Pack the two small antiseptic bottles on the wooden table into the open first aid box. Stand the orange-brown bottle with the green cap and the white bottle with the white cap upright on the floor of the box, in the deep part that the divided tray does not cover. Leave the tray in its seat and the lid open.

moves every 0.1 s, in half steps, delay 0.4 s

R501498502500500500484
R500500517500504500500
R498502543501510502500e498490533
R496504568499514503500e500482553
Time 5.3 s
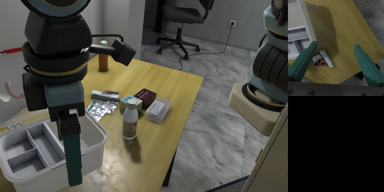C534 R478574314500600500540500409080e549478360

R497506590501520504500e509480552
R496508600501522504500e518480543
R495508605501522504500
R495508605502524503500
R496508603502524503500
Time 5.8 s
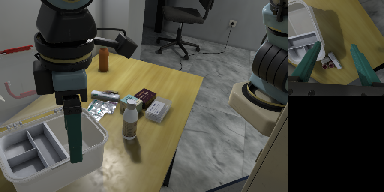C534 R477575325499600500533501405064e549476366

R496508603501522504500
R495506605501522504500
R497508604502524503500
R497508604502524503500
R496508603501522504500
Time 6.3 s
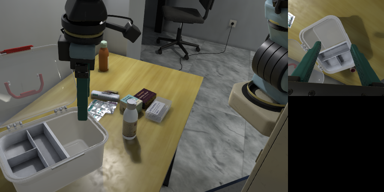C534 R476578353495600502511503401064e554471377

R494508604501522504500
R495508605502524503500
R496508603502524503500
R496508603502522503500
R495508605501522504500
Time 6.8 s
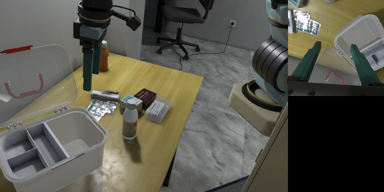C534 R474580382492600504489503401064e556469384

R497508604501522504500
R496508603502524503500
R494508604502524503500
R494508604501522504500
R496508603501522504500
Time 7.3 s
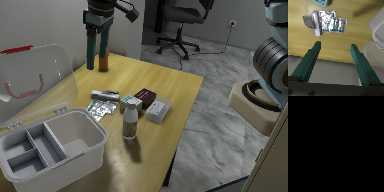C534 R472583414489599507465503406064e553470393

R497508604502524503500
R497506604503524505500
R496506603502522506500
R495508605501522504500
R496508603502524503500
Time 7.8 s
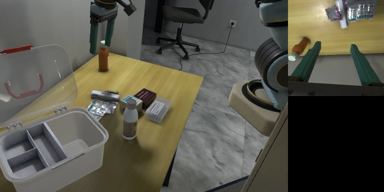C534 R471586440488599510447502415064e548473400

R497508594502522503500
R498506582501518504500
R498504564501514504500
R498502543502510503500
R498500526
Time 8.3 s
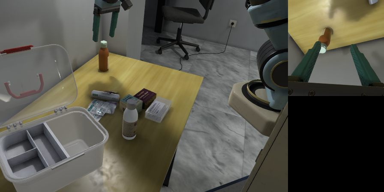C534 R469588471488598514428501431064e538481413

hold
R500498500500500500500
hold
hold
R502498499
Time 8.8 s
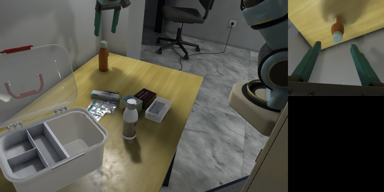C534 R469589482487598516423500436064e536484418

hold
R502496499
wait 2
R502504499
R496530501
R490562500
R493588500
R498596501
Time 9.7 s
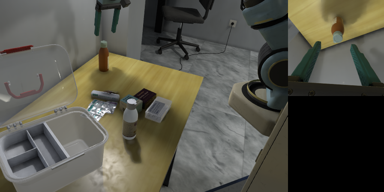C534 R469589482487598516423500436064e536484418

R500580500
R500550500
R500524500
R502506499
hold
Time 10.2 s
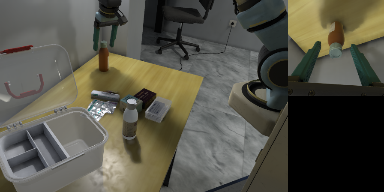C534 R467607482487598516423500436064e529491422

R500496500500500500460
R500498500500500500460
R502498499500500500460
R502498499500500500460
R500498500500500500460
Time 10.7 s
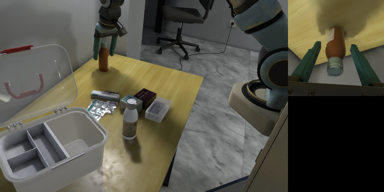C534 R467614482487598516423500436063e526495424

hold
hold
hold
R502472499
R502442499
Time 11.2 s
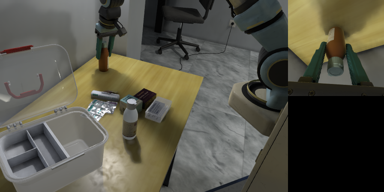C534 R467614482487598516423500436040e526495424

R501414494
R503400483
R506406457
R507428429
R508452409e531460432
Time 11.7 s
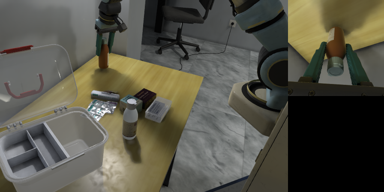C534 R467606482487598516423500436040e530490421

R510470398e531466432
R509480394
R509482394
R511482393500500500500
R511482393
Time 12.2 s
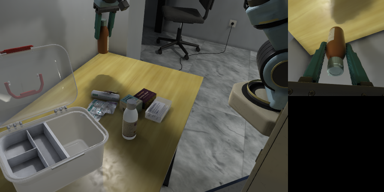C534 R469587467487598516423500436040e538480409

R509482394
R509482394
R510482396
R509482394
R509482394
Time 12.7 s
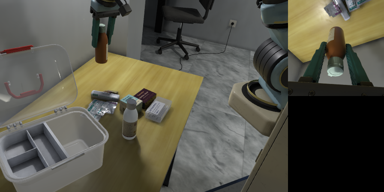C534 R471583438486598516423500437040e549472394

R506482393
R501486392
R492490394500500500500
R477496397
R466500402e469516470
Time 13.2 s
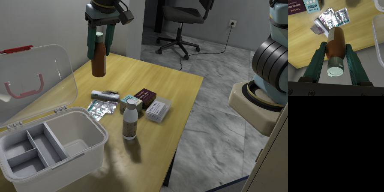C534 R474578408486598516423500437040e558468384

R462504414500500500500e464518476
R465504432e465518485
R473504451e473514489
R483502468
R491498484
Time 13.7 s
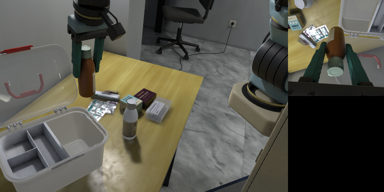C534 R470576379487598517423500437040e557470376

hold
hold
hold
hold
hold
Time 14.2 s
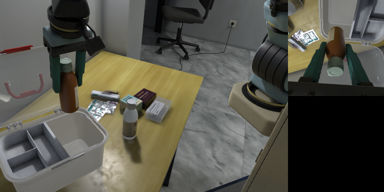C534 R463577366487598517423500437040e550473372

R499498503
hold
hold
hold
R502528499
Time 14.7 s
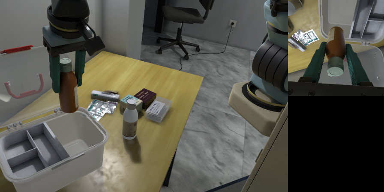C534 R463577366487598517423500437040e550473372

R499560496
R499584496
R502596499498500501500
R500602500
R500596500
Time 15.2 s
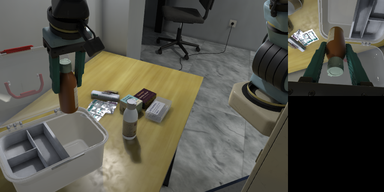C534 R463580367487598517423500437040e549474372

R503574501
R503546501
R501524502
R500512500
hold
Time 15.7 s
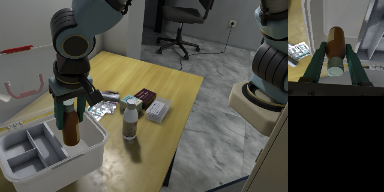C534 R463609366487598516423500437040e535484365

hold
R500498500
hold
hold
R501498502
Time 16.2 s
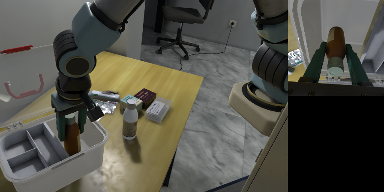C534 R463614366486598516423500437040e534486364

R501498502500500500515
R501498502500500500509
hold
hold
hold
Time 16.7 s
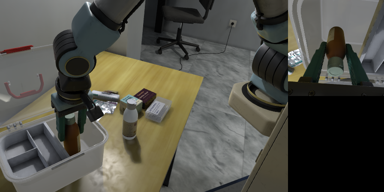C534 R463614366486598516423500437040e534486364

hold
R502470499
R502438499
R501412502
R505400504500500500515
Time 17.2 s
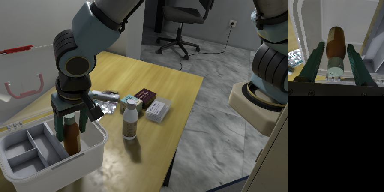C534 R463614366486598516423500437049e534486365

R521402512
R543420524
R569456540
R587492549
R594512554501500497500
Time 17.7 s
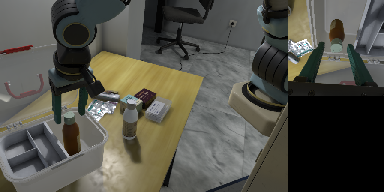C534 R463596366486598516423499437052e543478368

R593516553
R584516547
R568514538
R549510529
R535506519
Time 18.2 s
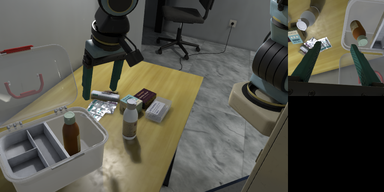C534 R482587377486598516423500437064e561468378

R520502511
hold
hold
hold
hold
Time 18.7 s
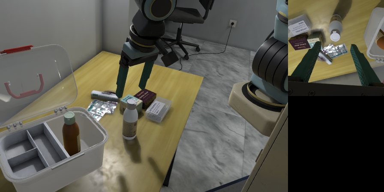C534 R499590387487598516423500437064e571464384

hold
R499500498
hold
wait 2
R501530497
R499562496
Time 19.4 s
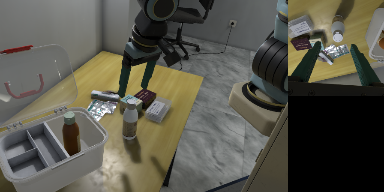C534 R500590387487598516423500437064e571464384

R498582497
R499588498
R502574499
R502548499
R501522502
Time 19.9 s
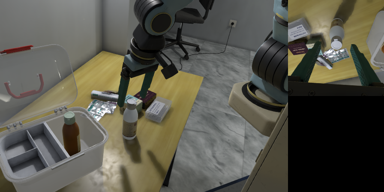C534 R499600386487598516423501437064e566466381

hold
hold
R502498499498500501460
R502498499498500501460
R500498500500500500460
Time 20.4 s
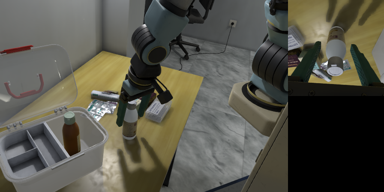C534 R499614386487598516423500437064e551473374

R500498500500500500460
R500498500500500500460
R501498502500500500490
R501498502500500500490
R500498500500500500490
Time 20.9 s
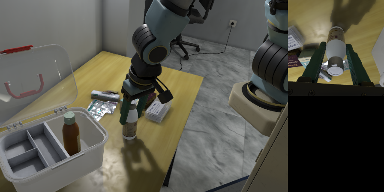C534 R499614386487598516423500437040e551472375

hold
hold
hold
hold
hold
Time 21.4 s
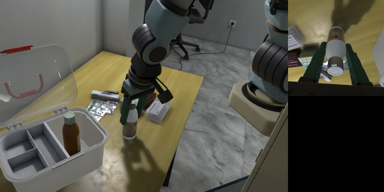C534 R499614386487598516423500437040e551472375

R501476502
R501450502
R500424500
R499410498
R495404493
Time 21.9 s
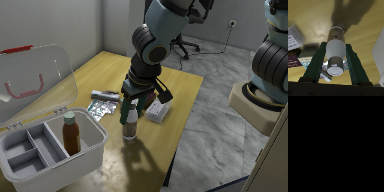C534 R499614386487598516423500437040e551472375

R488406486
R473416472
R459430458
R447452444
R439472437e458512478
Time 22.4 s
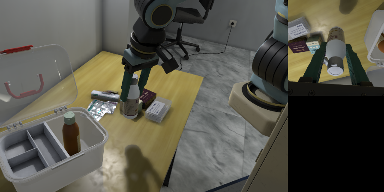C534 R498588385487598516423500437040e572464383

R434488434501500502500
R434496434501500502500
R443500439
R453500450e454520483
R465500463e465516492
